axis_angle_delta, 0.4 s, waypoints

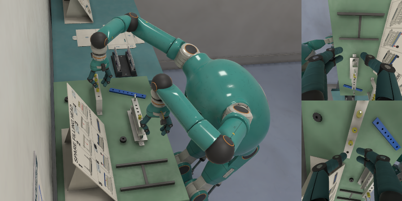R 522 -240 140, -1 0 -100, -98 -20 1, 22, tips 0 -20 145, 12 19 147, -12 19 146. L 407 164 193, 0 0 -100, 98 -17 0, 42, tips 0 30 146, 12 -29 147, -12 -29 147. Base. Camera 856 1053 1202, -32 -69 -65, -93 35 8

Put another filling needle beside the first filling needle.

right position: 0.9 -1.8 -3.9; rotation: -0.13 -0.99 0.00 0.7; gripper: 2.2; thumb: 0.0 0.0 0.0
left gripper: 4.2; thumb: 0.0 0.0 0.0; index: 0.0 0.0 0.0; middle: 0.0 0.0 0.0
base: 0.0 0.0 0.0
